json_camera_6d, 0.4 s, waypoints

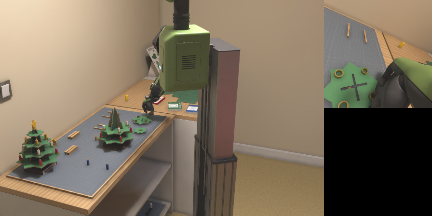R -86 41 2265, 4 93 37, -57 -28 77, 13, tips 17 27 107, 17 67 108, 6 44 74, -10 40 66. Base. Camera 949, -1 -92 -38
{"arm": {"position": [-0.086, 0.041, 2.265], "rotation": [-0.820, 0.238, -0.521, -0.572, -0.284, 0.770], "gripper": 0.013, "thumb": [0.017, 0.027, 0.107], "index": [0.017, 0.067, 0.108], "middle": [0.006, 0.044, 0.074], "ring": [-0.010, 0.040, 0.066]}, "base": [0.000, 0.000, 0.000]}

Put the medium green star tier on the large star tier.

{"arm": {"position": [-0.086, 0.067, 2.276], "rotation": [-0.815, 0.229, -0.533, -0.579, -0.307, 0.755], "gripper": 0.013, "thumb": [0.017, 0.027, 0.107], "index": [0.017, 0.067, 0.108], "middle": [0.006, 0.044, 0.074], "ring": [-0.010, 0.040, 0.066]}, "base": [0.000, 0.000, 0.000]}
